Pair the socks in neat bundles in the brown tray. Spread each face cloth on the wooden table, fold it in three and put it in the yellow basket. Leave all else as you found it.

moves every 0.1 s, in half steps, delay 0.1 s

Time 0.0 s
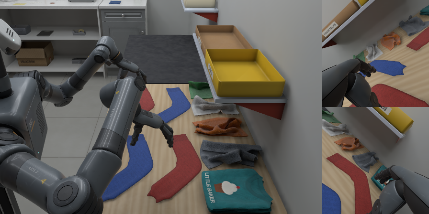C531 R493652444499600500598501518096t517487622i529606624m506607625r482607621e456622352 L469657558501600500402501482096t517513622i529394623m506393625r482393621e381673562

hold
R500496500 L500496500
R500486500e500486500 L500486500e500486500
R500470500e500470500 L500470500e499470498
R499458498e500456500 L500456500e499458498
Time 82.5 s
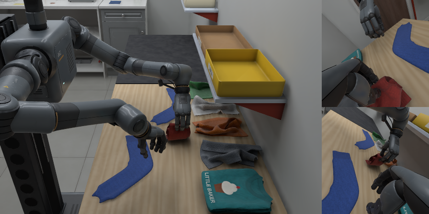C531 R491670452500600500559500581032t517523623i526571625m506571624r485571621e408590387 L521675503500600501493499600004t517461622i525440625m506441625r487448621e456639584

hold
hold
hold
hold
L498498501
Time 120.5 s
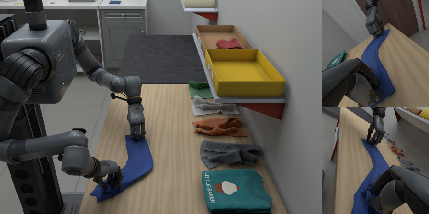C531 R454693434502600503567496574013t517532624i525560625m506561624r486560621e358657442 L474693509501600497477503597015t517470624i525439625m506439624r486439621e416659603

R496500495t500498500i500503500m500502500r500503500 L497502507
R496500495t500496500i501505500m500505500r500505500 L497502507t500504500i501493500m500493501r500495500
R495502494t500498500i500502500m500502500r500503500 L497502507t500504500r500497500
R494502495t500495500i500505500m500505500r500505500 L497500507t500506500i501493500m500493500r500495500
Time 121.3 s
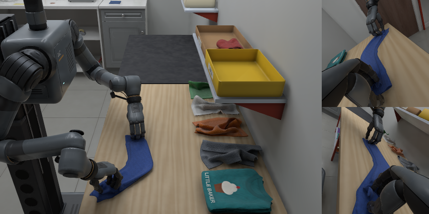C531 R452693432502600503567496574030t517524624i526570625m506571625r485570621e356657442 L473693511501600497477503597036t517477624i526426624m506425624r485429621e414658605

R494500495t500498500i500502500m500502500r500502500 L497502507t500505500i501495500m500495500r500496500
R494500495t500495500i500505500m500505500r500505500 L497500507t500504500i500495500m500496500r500496500
R496500495t500496500m500503500 L499502506
Rm500503500 Li500499500
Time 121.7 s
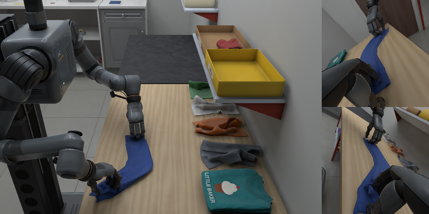C531 R451693431502600503567496574039t517519624i526575625m506575625r485575621e356656442 L473693513501600497477503597045t517482624i527420624m506420624r485424621e413658606

Rm500501500 Lm500501501
Li500501501m500502501
Li500502501m500503501
L501500502i500503501m500503500
R500494500 L500492503i500503500m500503500
R500488500 L500482503i500503500m500503500
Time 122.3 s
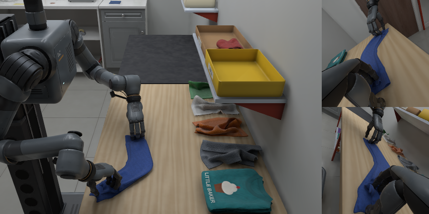C531 R451693431502600503567496574042t517518624i526576625m506576625r485576621e356656442 L473693513501600497477503597044t517482624i526422625m506422625r485424621e413658606

R500482500 L501470502502498499500
R500480500497498500500 L500464503503496500500m500501500
R500482500 L501466504501496502500
R498484501 L500470507501496502500
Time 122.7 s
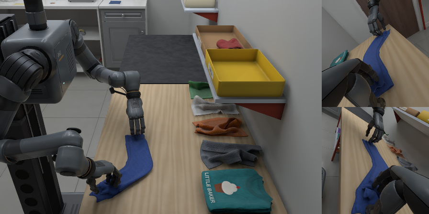C531 R451689431502600502566497575042t517518624i526576625m506576625r485576621e356656441 L473687513501600498475502597041t517482624i526424625m506425625r485424621e415657607

R500488500 L501472512501496502500
R500494500 L500476520501494502500
R500496500 L500478530502492499500
R500496500t500502500i500498500m500497500r500498500 L501480539502490499500
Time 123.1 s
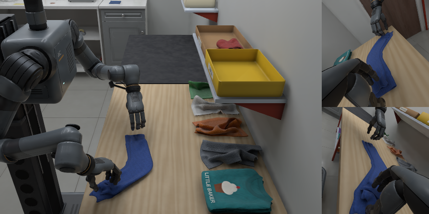C531 R451687431502600502566497575042t517518624i526576625m506576625r485576621e356656440 L473681517500600499471501596041t517482624i526424625m506425625r485424621e414655610

R500494500t500507499i500497500m500498500 L501482549500490500500
Rt500502500i500498500m500498500 L501484559501490502500t500502500i500498500m500498500r500498500
R498496501t501508499i500496500m500498500 L499486567501488502500
Rt500498500i500501500m500499500 L500486572501486502500e452480532
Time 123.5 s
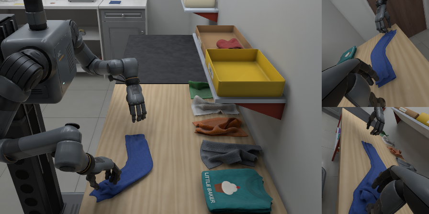C531 R451686431502600502566497575035t517522623i526573625m506574625r485574621e356656440 L473677526500600499465501594042t517482624i526424625m506424625r485424621e410653615

R500498500i500501500 L500490572502486499500e447482526
L499492567502488499500e434518484
Rt500501500i500498500m500499500r500498500 L501494563500490500500t500501500i500499500m500499500r500499500e424560426
Rt501509499i500495499m500498499 L501498556501490502500e435568404
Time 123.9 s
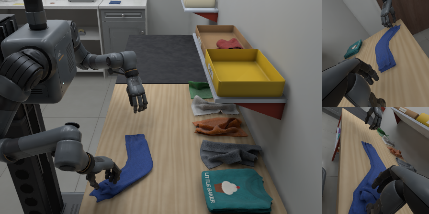C531 R451686431502600502566497575036t517521623i526574625m506573625r485574621e356656440 L473675542501600500456501590045t517484624i526423625m506423625r485422621e397651618

Rt500503500i500499500m500499500 L499502540503492500500e460542428
Rt501510498i500495499m500496499 L500502517e485518466
Rt499496501i500501501m500500501 Le500504490
hold
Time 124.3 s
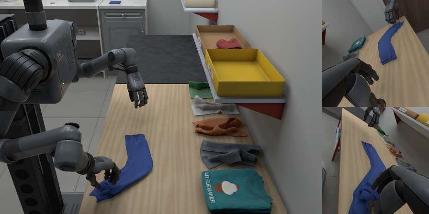C531 R451686431502600502566497575025t517528622i526569624m506570624r485572621e356656440 L473675550500600500451500587046t517485624i526422625m506422625r485421621e387661604

hold
Rt500497500i500501500m500501500
hold
hold
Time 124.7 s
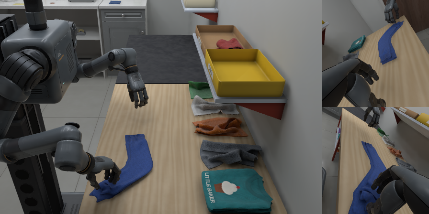C531 R451686431502600502566497575033t517522624i526571625m506572625r485572621e356656440 L473675550500600500451500587046t517485624i526422625m506422625r485421621e388661604

Le501504492
L499498498
hold
R500498500 L500500500
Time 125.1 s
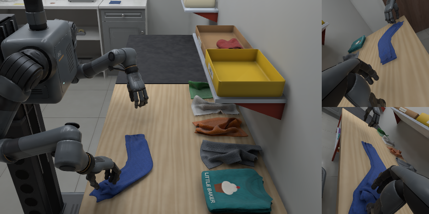C531 R451686431502600502566497575033t517522623i526571625m506572625r485572621e356656440 L473675550500600500451500587046t517485624i526422625m506422625r485421621e388661603

hold
R501504502
R500508503502502499500
R500514503
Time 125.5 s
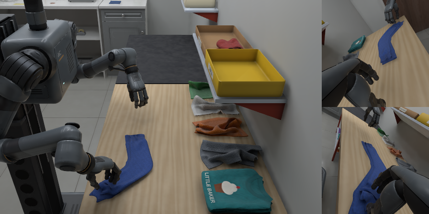C531 R451686431502600502566497575033t517522623i526571625m506572625r485572621e356656440 L473675550500600500451500587046t517485624i526422625m506422625r485421621e388661603

R501518504502504499500t500498500i500502500m500502500r500502500
R502518503502504499500
R502518503502504499500t500497500i500502500m500502500r500502500
R502514503
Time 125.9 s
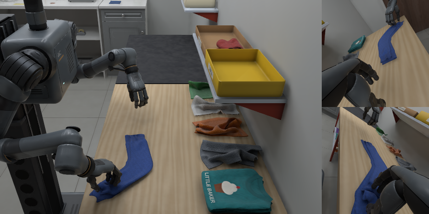C531 R451690432503600503568495573036t517521623i526573625m506574625r485573621e355656442 L473675550500600500451500587046t517485624i526422625m506422625r485421621e388661603

R500510503502502499500t500499500i500501500
hold
hold
R500500500
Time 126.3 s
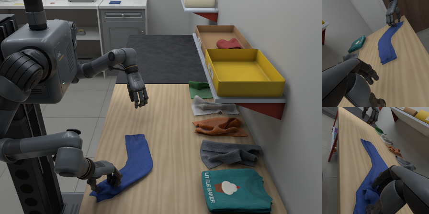C531 R451692432504600504569494572039t517519623i526574625m506574625r485574621e355656444 L473675550500600500451500587046t517485624i526422625m506422625r485421621e388661603

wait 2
R500502500
R500506500
R500506500
R500506500
R500506500
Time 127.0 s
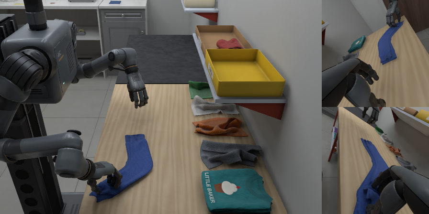C531 R451693432504600504569494572039t517519623i526574625m506574625r485574621e355656444 L473675550500600500451500587046t517485624i526422625m506422625r485421621e388661603

R500506500
R500506500
R500506500
R500506500
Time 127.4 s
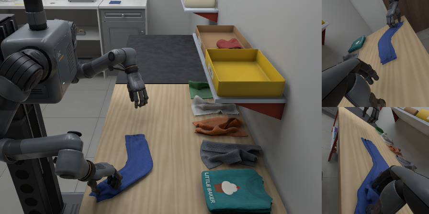C531 R451694432504600504569494572039t517519623i526574625m506574625r485574621e355656444 L473675550500600500451500587046t517485624i526422625m506422625r485421621e388661603

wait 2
Rt500502501i500498500m500498500r500498500
R500506500t501509499i500494499m500497499r501494500
Rt502520496i499488498m500494499
Rt503526493i499485497m500492498r500495500
Rt502520494i499488497m500493498r500496500
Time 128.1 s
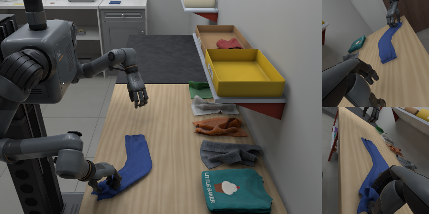C531 R451694432504600504569494572021t518531622i525567624m506570624r485569621e355656444 L473675550500600500451500587046t517485624i526422625m506422625r485421621e388661603

Rt500508498i499493498m500495499r500495500
R499504498t499497502i500499500m500497500r500495500
Rt499493503i500501501m500499501r500496500
R500506500t499492503m500499501r500496500
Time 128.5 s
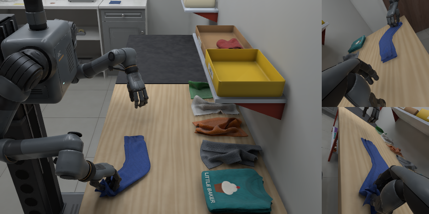C531 R451694432504600504569494572006t518540620i525561622m506564623r486563621e355656444 L473675550500600500451500587046t517485624i526422625m506422625r485421621e388661603

Rt499493502i500502501
Rt499495502m500500501
R499506498t500495502i500503502
Rt500495502m500501501
Rt500494501i500504501m500502501r500501500
Rt499493501i501506501m500503501r500505500
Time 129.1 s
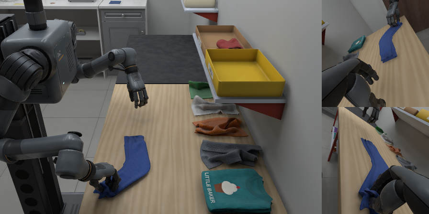C531 R451694433504600504569494572012t517534622i525561623m506564624r486560621e355656444 L473675550500600500451500587046t517485624i526422625m506422625r485421621e388661603

R499506498t499492501i501507501m500504501r499508500
Rt499492502m500504501
Rt500492502i501506502m500504501
Rt500496501i500504501m500501500r500499500
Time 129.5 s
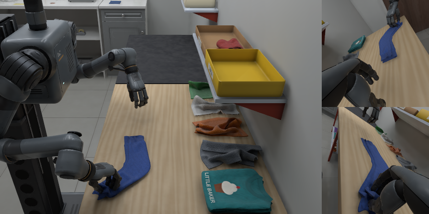C531 R451694432504600504569494572021t517530623i525566624m506567624r486568621e355656444 L473675550500600500451500587046t517485624i526422625m506422625r485421621e388661603

Ri500501501m500499500
Rt500500501i500498500m500498500r500496500
R500506500t500505499i500497499m500499500r500495500
Rt502519494i499489497m500495498
Rt504532487i499482494m500491497r500496500
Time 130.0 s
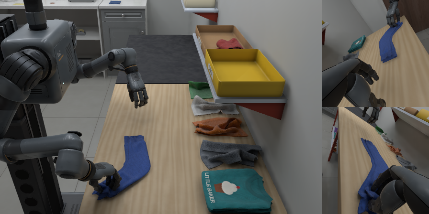C531 R451694433504600504569494572018t517531623i525564624m506566624r486563621e355656444 L473675550500600500451500587046t517485624i526422625m506422625r485421621e388661603

Rt504529487i499483494m500491497
Rt503522488i499485494m500492497r500498500
R499504498t503520491i499486495m500492498r500498500
R499506498t503517492i499487496
Rt502515494i499488496r500498500
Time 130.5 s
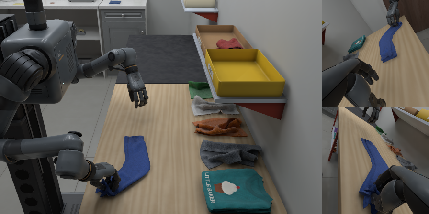C531 R451694433504600504569494572001t517543620i525559623m506563624r486559621e355656444 L473675550500600500451500587046t517485624i526422625m506422625r485421621e388661603

Rt502511496i499490497m500493498r500497499
hold
Rt502513495i499489497m500493498
Rt502518492i499487495m500492497r500499500
Rt504525487i499482493m500489496r500499500
Rt504527486i498481492m500488496
Rr500499500
Rt504527485m500488495r500499500
R499506498t504528485i498480491m500487495r500498500
hold
hold
Ri498479491
Rr500499500
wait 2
R504494502498498501500 Le499506488
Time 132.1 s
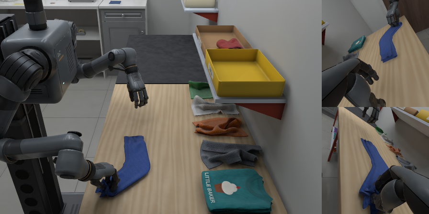C531 R451694433505600504569494572000t517543621i525558624m506562625r487555621e355656444 L473675550500600500451500587046t517485624i526422625m506422625r485421621e388661603

R506486505500496503500
R512474513500492503500m500487494r500499500
R517464517498490504500t505529484
R521460522497490502500
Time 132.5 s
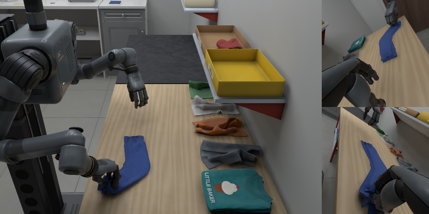C531 R454689435502600503566496575000t517543621i525558624m506562625r487554621e358657440 L473675550500600500451500587046t517485624i526422625m506422625r485421621e387662601

R522460524498490501500 L500500500
R522464524498490501500
R525466524497490502500m500486494e541514482
R527468527497490502500e559530514
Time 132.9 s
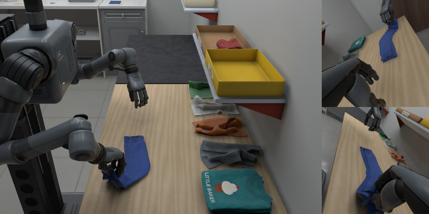C531 R458682439501600502561498580000t517543621i525558624m506562625r487554621e362658436 L473675550500600500451500587046t517485624i526422625m506422625r485421621e387662601

R528468529498490501500e579546554
R528470532498490501500r500499500e576538546
R529470533498488501500e556516499
R529474533498488501500e537498459
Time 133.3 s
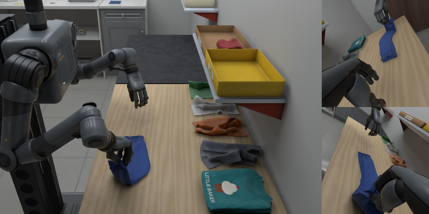C531 R465674447500600500553500585000t517543621i525558624m506561625r487553621e379666441 L473675550500600500451500587046t517485624i526422625m506422625r485421621e387662601

R526476533500488500500e533490446
R525478534500486500500e533488446
R526480536500484500500e536484447
R527482537500482500500e540482449
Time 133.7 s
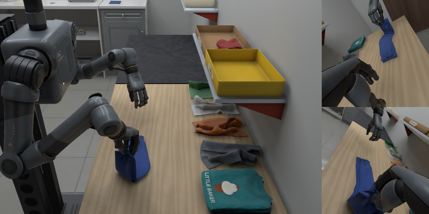C531 R471670454499600499544501590000t517543621i525558624m506561625r487553621e386663430 L473675550500600500451500587046t517485624i526422625m506422625r485421621e387662601

R525484538501482502500e544482451
R524484540503482500500e548482458
R524486540502480499500e549486472
R520490535502482499500e543488484
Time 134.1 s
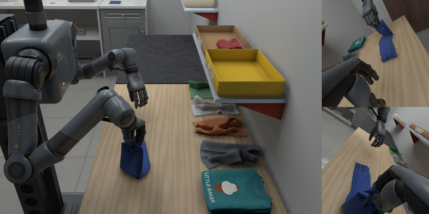C531 R475667461499600500533500594000t517544621i525558624m506561625r487553621e394660422 L473675550500600500451500587046t517485624i526422625m506422625r485421621e387662601

R514494527500488500500e529490486
R507496513e515494489
hold
R500500500502500499500
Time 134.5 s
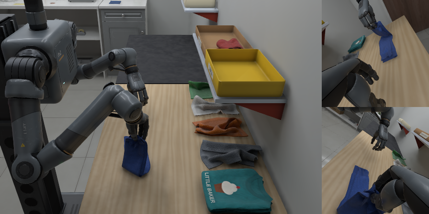C531 R478665466499600499526501597000t517544621i525558624m506561625r487553621e401658419 L473675550500600500451500587046t517485624i526422625m506422625r485421621e387662601

hold
hold
hold
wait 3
R499502508497496500500
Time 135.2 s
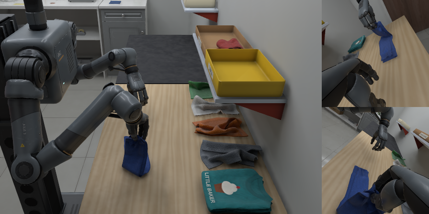C531 R478665466500600500526500597000t517544621i525558624m506561625r487553621e401658419 L473675550500600500451500587046t517485624i526422625m506422625r485421621e387662601

R500506517494492502500
R500512527490488503500
R500516534488484501500i498479490
R498516538488484501500
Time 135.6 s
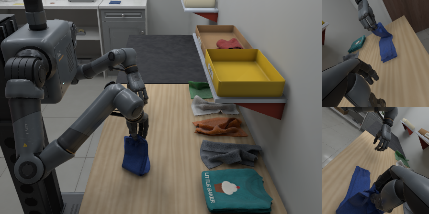C531 R478667470499600494519506598000t517544621i525558624m506561625r487553621e405657419 L473675550500600500451500587046t517485624i526422625m506422625r485421621e387662601

R497518537488484501500
R497518537488486501500
R497520537488486501500
R499520536487486499500
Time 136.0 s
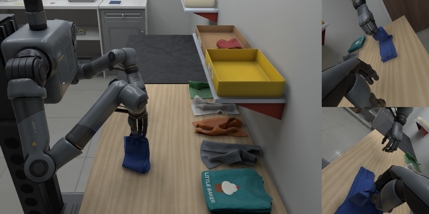C531 R477671477499599487509513599000t517544621i525558624m506561625r487553621e410657419 L473675550500600500451500587046t517485624i526422625m506422625r485421621e387662601

R497520534487488499500
R495522534488488501500
R495522534488488501500
R495522534489488498500
